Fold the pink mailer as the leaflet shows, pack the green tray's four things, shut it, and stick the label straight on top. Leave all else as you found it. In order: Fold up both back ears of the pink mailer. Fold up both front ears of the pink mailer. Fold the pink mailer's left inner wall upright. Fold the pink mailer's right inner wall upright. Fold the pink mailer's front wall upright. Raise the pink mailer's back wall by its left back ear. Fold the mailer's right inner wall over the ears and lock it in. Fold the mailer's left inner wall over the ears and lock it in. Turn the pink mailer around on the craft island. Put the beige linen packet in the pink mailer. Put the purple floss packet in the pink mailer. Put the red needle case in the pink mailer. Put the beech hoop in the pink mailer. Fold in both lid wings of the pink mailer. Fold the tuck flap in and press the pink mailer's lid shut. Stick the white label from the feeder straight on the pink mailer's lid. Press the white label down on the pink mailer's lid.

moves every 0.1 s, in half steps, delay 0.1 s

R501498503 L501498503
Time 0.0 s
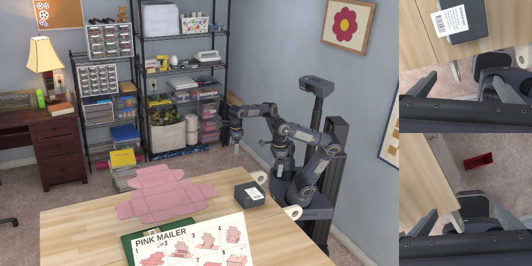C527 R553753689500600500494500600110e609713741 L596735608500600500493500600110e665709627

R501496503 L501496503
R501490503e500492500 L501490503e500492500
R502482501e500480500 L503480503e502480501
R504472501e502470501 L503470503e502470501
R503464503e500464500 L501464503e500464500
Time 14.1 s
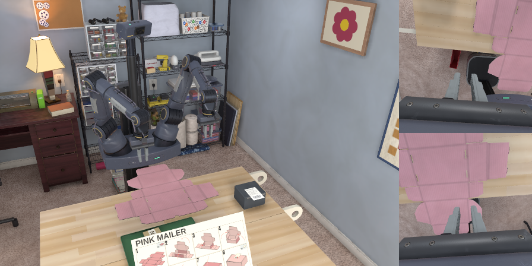C527 R432731616500600500408500461021e373641659 L513724665499600500408500461020e491640736

R448578480500502500500 L470594452
R446580480 L466596451
R446582478 L464596450
R450580479 L463594452
R451582482 L465594454
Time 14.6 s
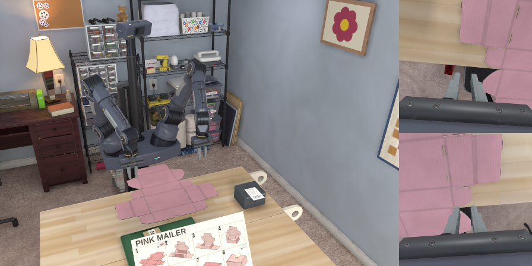C527 R418752610500600500408500462021e373644652 L505749652500600500408500461020e498645716

R457582483 L469594460498502499500
R470576490 L477588473
R484568497498502499500 L485578487
R496550501 L495556496
R497536501 L497538501
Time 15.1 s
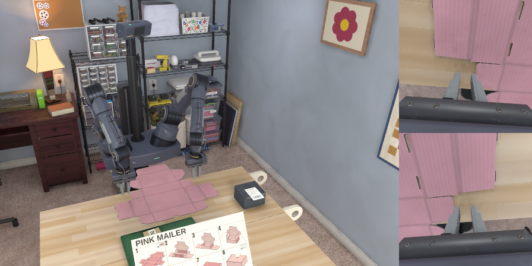C527 R409773607500600500408500462021e377652642 L498773643500600500407501462020e501655695

R499522502500500500500 L499522502
R499514502 L499514502
hold
hold
hold
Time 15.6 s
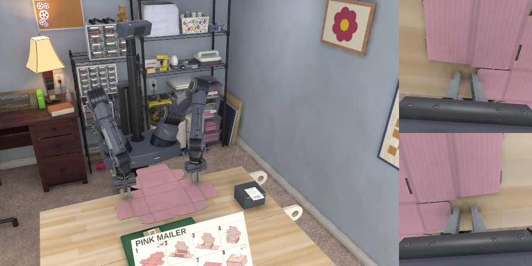C527 R409779607500600500407500462021e380655638 L498779643500600500407500462020e501658691

hold
hold
R499498502 L499498502
hold
R499498504
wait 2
R498500499 L499500502
R500502500 L499502502
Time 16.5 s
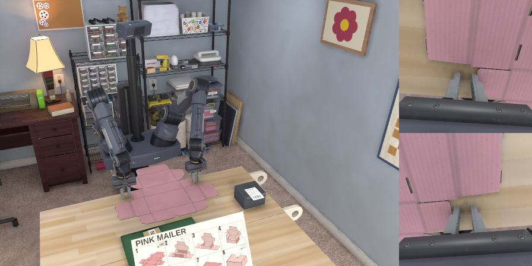C527 R409779607500600500407500462021e380655638 L498779643500600500407500462020e501658691

R500504500 L501504503
hold
L499502502
hold
R501502503
R508500509 L492502504
R515498513 L486500504
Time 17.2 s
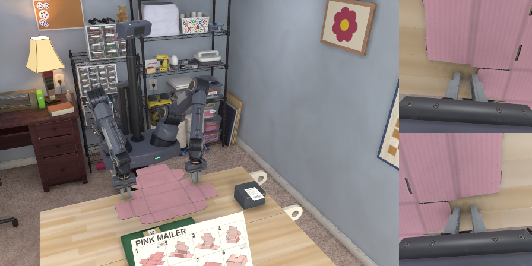C527 R409780607500600500407500462020e380655638 L498779643500600500407500462020e501658691

R513492513 L484492503
R504484506 L489484502
R507474504 L490474499499500502500
R508470507 L488470498
R514466509 L483466494
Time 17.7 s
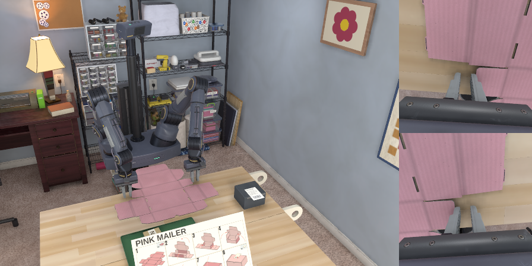C527 R411777608499600500407499462019e380653640 L497777644501600500408501462018e500656692

R520464511 L477464492
R531466515 L468466487
R540470520 L459470484
R549480523 L450480479
R555492525 L443492476
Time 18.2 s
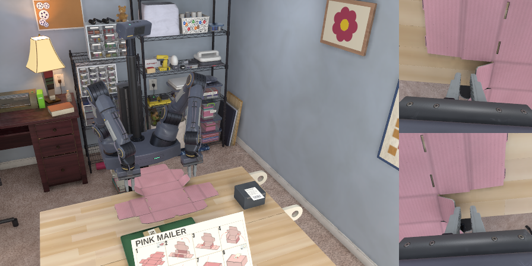C527 R416768610499600499407499462018e380649645 L492768642501600500408501462017e497652695

R553504524 L446502478
R549506525 L449504481
R543514523 L455514485
R538522519 L461522485
R531530515 L468530487
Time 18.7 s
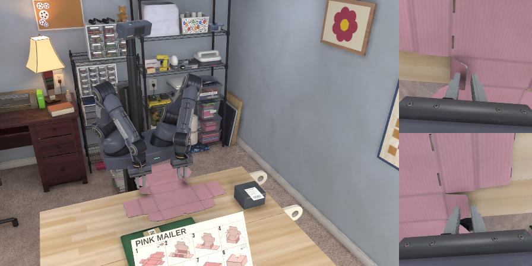C527 R429769616500600500407500462021e388650647 L478768636500600500408500462020e491653689

R523532512 L476532490e496522467
R514530509 L483532494
R509526505 L490528499
R503516503 L494516500
R494502498 L503502503
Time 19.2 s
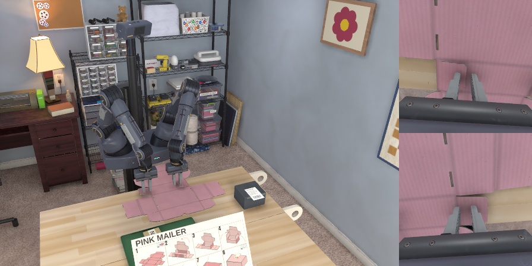C527 R435776618500600500407500462021e395655644 L473777634500600500408500462020e489658682

R468480483 L534484511
R442464459 L569466515
R439460437 L588460502
R454470423 L589468481
R478484408 L583484454
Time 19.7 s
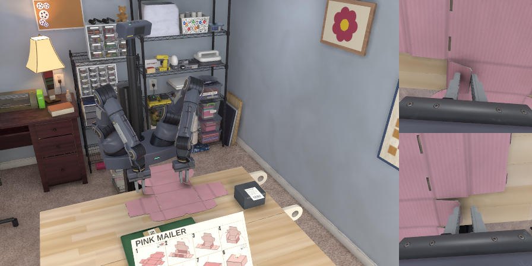C527 R426772611500600500407500462021e387653643 L484772635500600500408500462020e495656688

R501498403 L571498433
R512504396 L569504422
R515506399 L562506422
R514506401 L562506422
R514508401 L562508422
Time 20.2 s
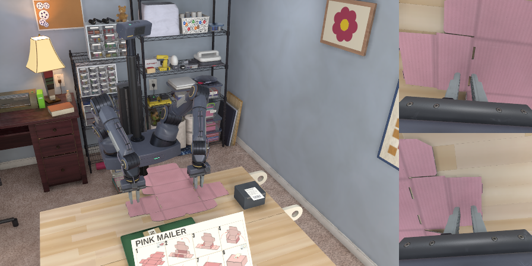C527 R424771585500600500407500462021e386662632 L503771618500600500407500462020e502666681

R514518408 L556516428
R513528418 L551526437
R508532452 L530532462
R503528484 L511530487
R499520502 L499520502
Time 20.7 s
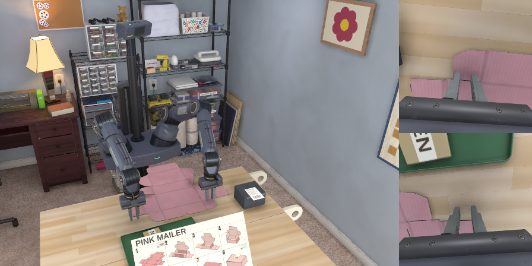C527 R427776563500600501407500462021e391679621 L516776600499600500407500462020e504683670

R499514504 L499512504
L499508502
hold
hold
R499462502 L499468502
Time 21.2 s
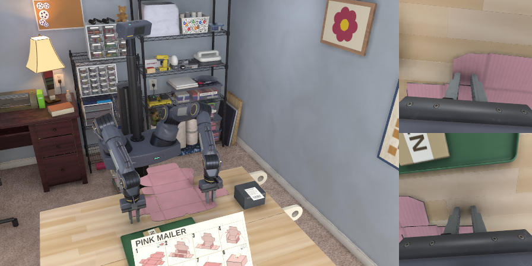C527 R427780563500600500407500462020e391680620 L516779600500600500408500462020e504684669

R501424503 L497432503
R500402513 L490406505
R497412528 L478412514
R490444556 L453442526500502500500e489454526
R488474580 L430474538e487454527
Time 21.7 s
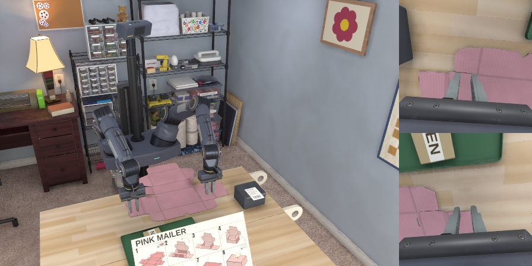C527 R427763565500600500407500462021e388671626 L515763601500600499408500462020e502675673

R487492595 L418494544500502500500
R486498597500502500500 L418502544500502500500
R485500596 L430524540
R485500596 L443546531502502501500
R486500597502502501500 L466570520
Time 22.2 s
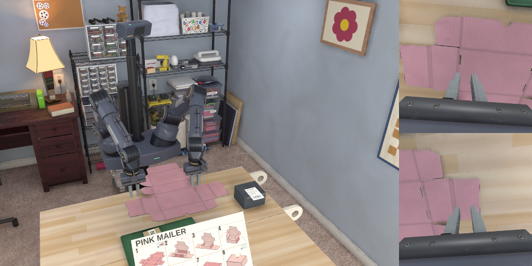C527 R425760588500600499407500463021e383656638 L496762611500600499407500464020e497664680

R487502595 L487580508
R488520585500502500500 L499566504
R489542570 L501542503
R494566542 L501522503
R499580516 L500514500
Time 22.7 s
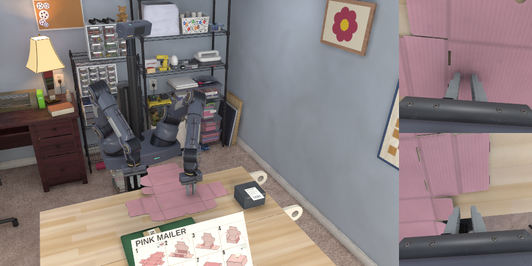C527 R422764611500600499407500464021e381649647 L492779614500600500407500464020e497670674

R499570502
R498546499
R498522499
R500512500
R500506500
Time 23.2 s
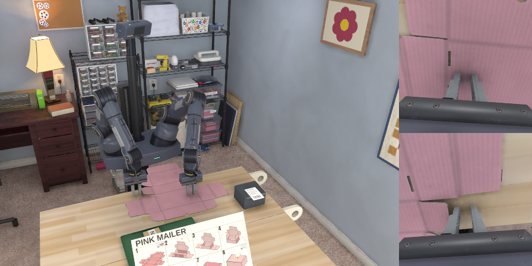C527 R422779613500600500407500464021e388655641 L492779614500600500407500464020e497670674

hold
hold
R509502503
R515500507
R515494507
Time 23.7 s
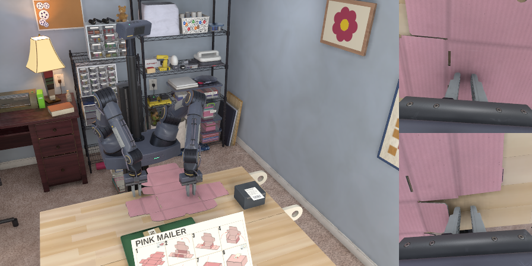C527 R422780613500600500407500464020e389655640 L492779614500600500407500464020e497671674

R507484504
R504476501
R506470502
R511466506
R516464508
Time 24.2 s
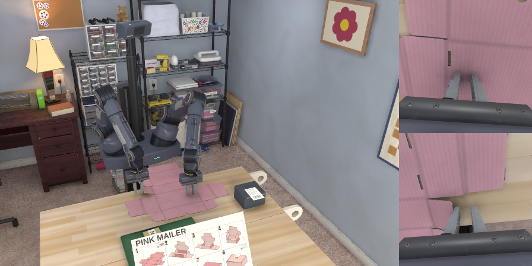C527 R425775614500600500407500464020e388653643 L492779614500600500407500464020e497670674

R526466511
R533470515
R544476519
R550486521
R552500522
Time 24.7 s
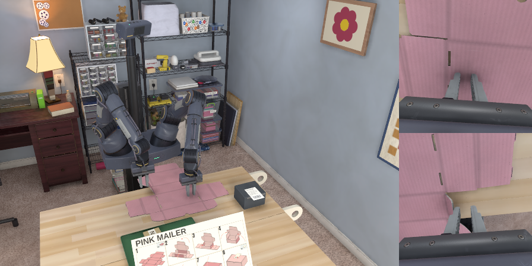C527 R433767617500600500407500464020e389650647 L492779614500600500407500464020e497670674

R548508520
R544518519
R539526517
R531532515
R523534512
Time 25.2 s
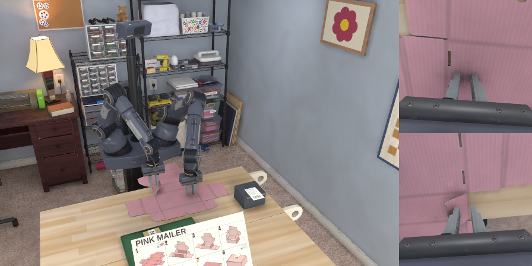C527 R445771621500600500407500464021e398654648 L492779614500600500407500464020e497670674

R515532507
R509528505
R503516503
R494502498
R468482481
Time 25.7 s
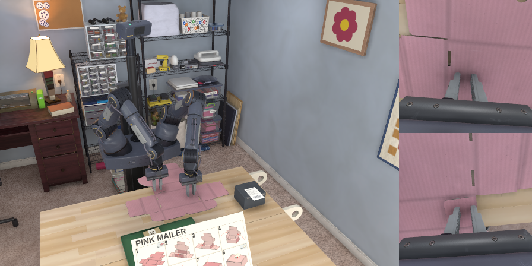C527 R448777623500600499407500464020e404658646 L492779614500600500407500464020e497670674

R439464461
R436462438
R452470423
R478484408
R497498402
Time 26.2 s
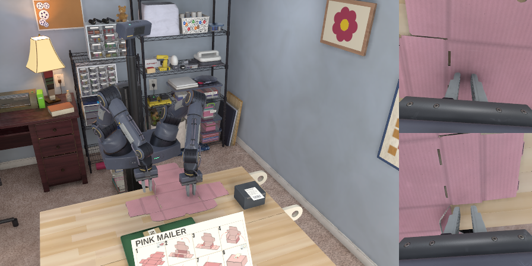C527 R436770608500600500407500464021e393655643 L492779614500600500407500464020e497670674

R509506399
R513506399
R514506401
R513508399
R513518405
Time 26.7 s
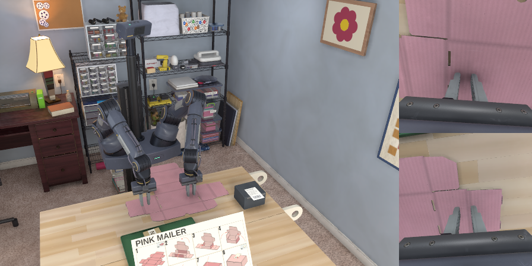C527 R438771582500600500407500464021e394666631 L492779614500600500407500464020e497670674

R510528419
R508532452
R502530482
R501522498
R499514502
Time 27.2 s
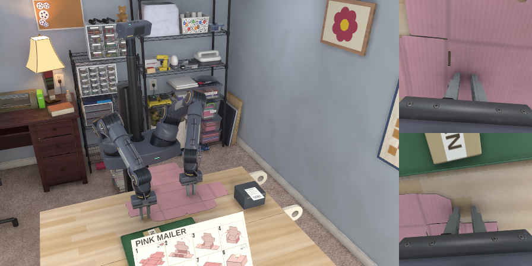C527 R439779568500600500407500464021e398681623 L492779614500600500407500464020e497670674

hold
R499502502
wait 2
L500474500
L502434501
L507404498
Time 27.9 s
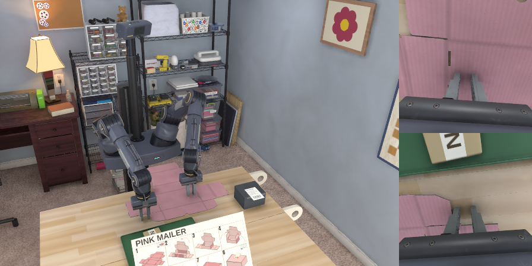C527 R439780568500600500407500464021e398682622 L492778614500600501407500464020e497670675

L516406497
L544438489
L574466481
L594488477
L595496475
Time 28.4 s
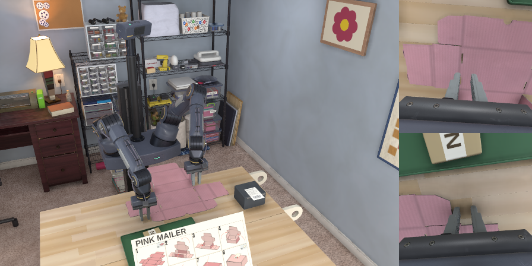C527 R439780568500600500406500465021e398682623 L501759611500600500407500464020e499664681

L595498475
L591502476
L578522480
L562548485
L534574493
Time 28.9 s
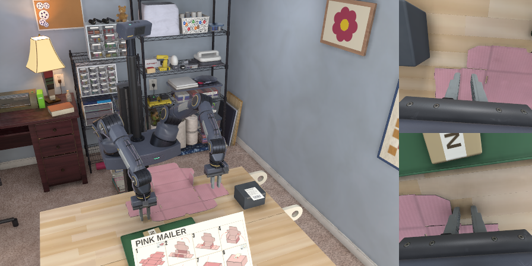C527 R439780568500600500407500465021e398681623 L525760604499600500407500464020e506676676

L513586498e518554483
L498568499
L497544501
L497524501
L497514503
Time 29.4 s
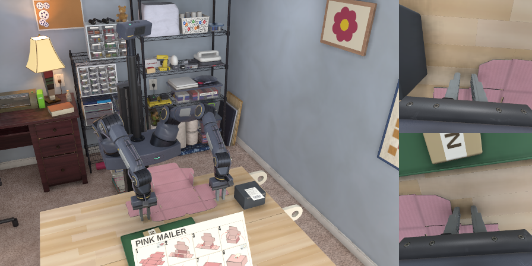C527 R439780568500600500407500465021e398681623 L529778602500600500407500464020e509687672

L497506501
hold
hold
R509502505 L490500499
R516502510 L485498495
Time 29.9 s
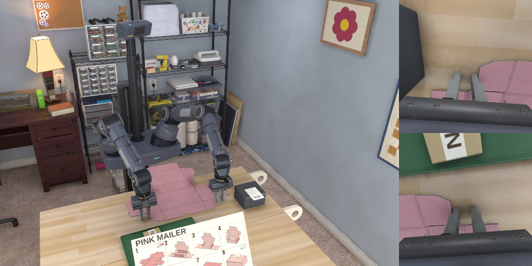C527 R439780568500600500406500465020e398681623 L529779602500600500407500464020e509688671

R516494510 L485492495
R506486506 L492484499
R506476506 L490474499
R508468507 L486468497
R514464509 L480464496
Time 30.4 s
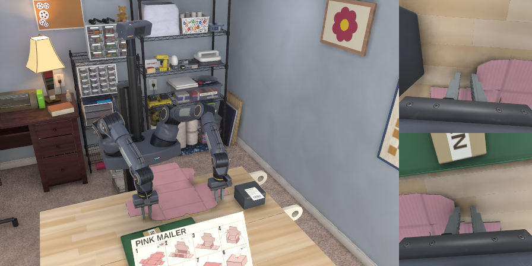C527 R441777569499600499406499465019e399680624 L528776602501600500407501464019e508686671

R521462511 L475462492
R531464515 L466464489
R540468520 L456470485
R549478523 L448480480
R557490525 L442492478
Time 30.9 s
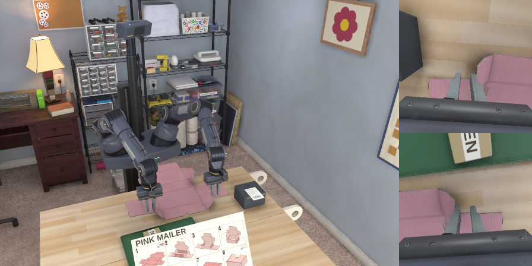C527 R447767571499600499406499465019e401677626 L522767599501600500407501464019e505682671

R553502524 L446502480
R547504522 L447504482
R542514520 L453514484
R538524519 L458524486
R531532515 L468530489
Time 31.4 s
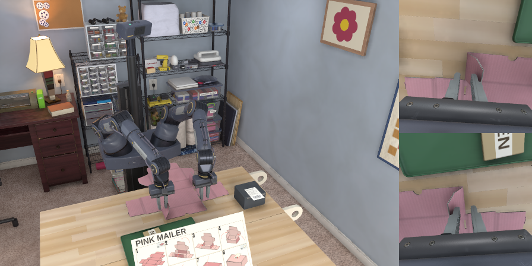C527 R460769576500600500406500465020e408681629 L508769594500600500407500464020e499682667

R523534512 L473534491
R515532507 L482532496
R506526506 L490526499
R503516503 L496516501
R491502501 L503502505
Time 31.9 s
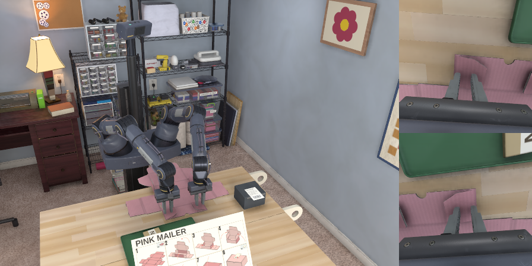C527 R465777578500600500406500465020e413687629 L503777592500600500407500464020e497686664

R458480492 L529482520
R418462485 L554466539
R393458487 L559456558
R389470498 L538462568
R384486507 L499478571
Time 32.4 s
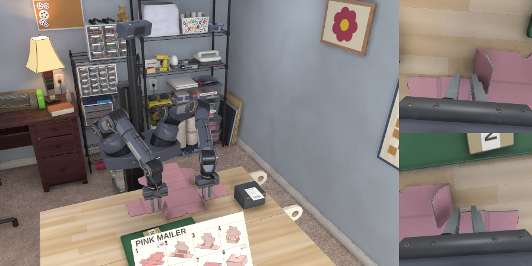C527 R448771576500600500406500465021e404677628 L513771601500600500407500464020e502680670

R385500516 L459498566
R385508521 L426508545
R384510520e426468500 L413516528e478480501
R391520518e433480499 L413526513
R406530517 L426536507500500500500
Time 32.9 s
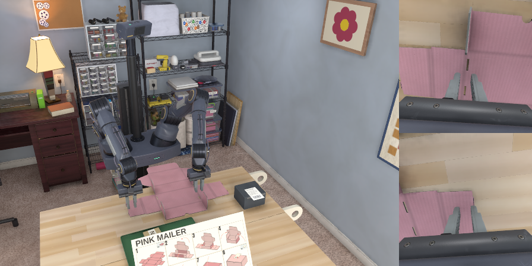C527 R419772580500600499407500464021e384664630 L500772613500600500407500464020e500668678

R443532512 L454538504
R479530506 L482532502
R499522502 L499524502
R501514503 L502514501
R499506502 L502514501
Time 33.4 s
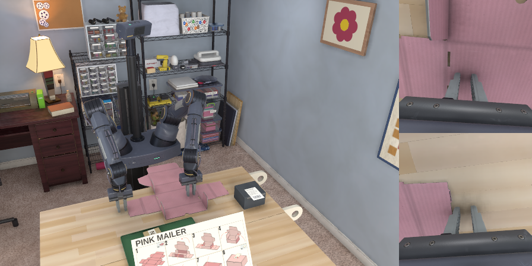C527 R409779582500600500407500464021e378664628 L492779614500600500407500464020e497670674

hold
hold
R508504507
R513502511
R515494511
R510484508
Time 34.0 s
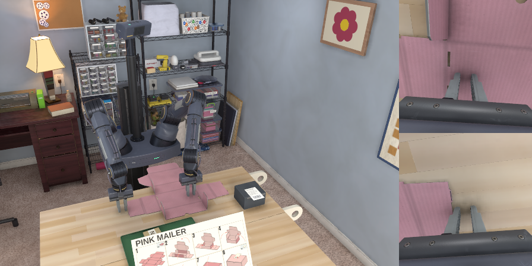C527 R410780583500600499407500464020e379665628 L492779614500600500407500464020e497670674

R507472504
R511464506
R516462508
R524462510
R535466516
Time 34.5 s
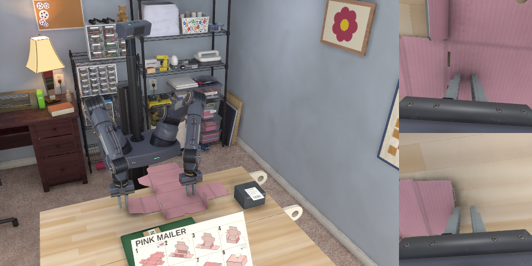C527 R411773584499600500406499465019e379661631 L492779614500600500407500464020e497670674

R546472520
R556478523
R502498501500500500500 L502500501
hold
R480504496 L499500502
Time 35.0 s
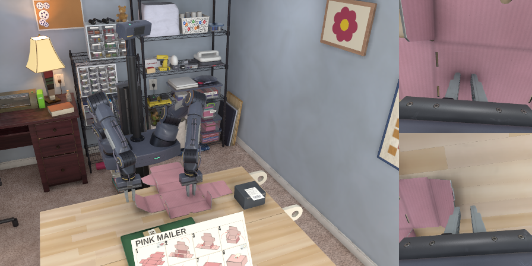C527 R418768586499600499407499464021e381659634 L492779613500600500407500464020e497670674

hold
hold
R499502502
R494520498 L499504504
R489538496501498498500 L499506502
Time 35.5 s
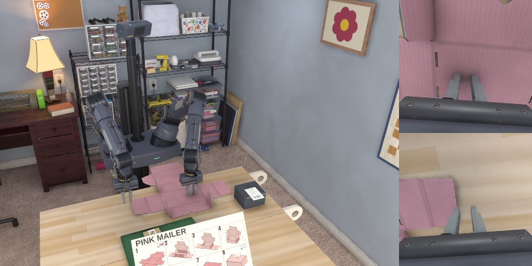C527 R416769585499600499406499465021e380659634 L492779613500600500407500464020e497670674

R491546497 L499510502
R498544499 L499514502
R502532501
R502518501
R507506504
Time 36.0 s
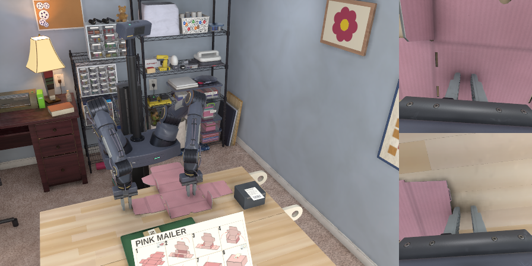C527 R415779585500600500407500464021e382664629 L492779613500600500407500464020e497670674

R515500507
R513490506
R505480504
R505472504
R507468504
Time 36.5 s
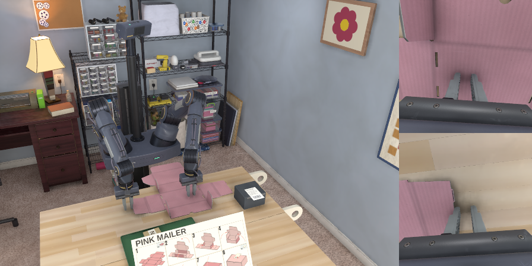C527 R416778585500600500407500464020e383664630 L492779613500600500407500464020e497671674

R513466506
R518466508
R522468510
R522474510
R516484508
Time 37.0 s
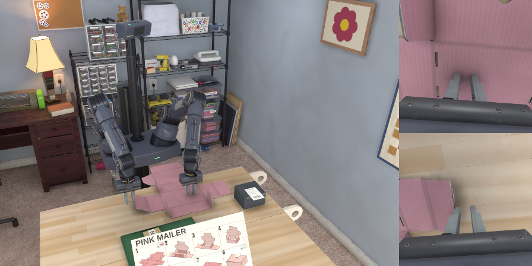C527 R419770586499600500407499464019e382660633 L492779613500600500407500464020e497671674

hold
hold
hold
R515494507
R525488513
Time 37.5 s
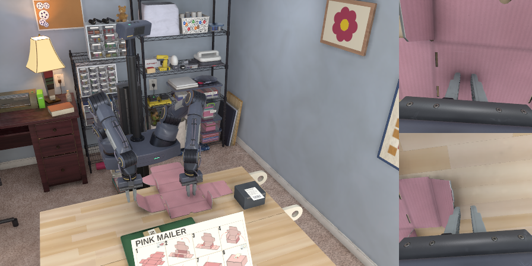C527 R421768587499600500407499464020e383659634 L492779613500600500407500464020e497671674

R537484517
R544488519
R551486524
R553480524
R555470525
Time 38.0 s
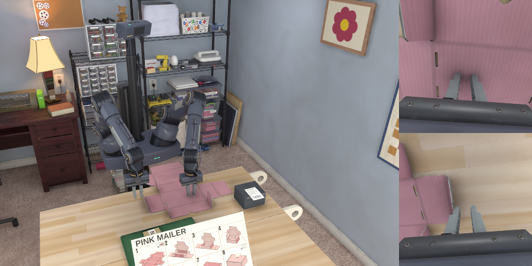C527 R430764590500600500407500464020e387658637 L492779613500600500407500464020e497671674

R559464526
R561466527
R561474527
R561482525
R556492523
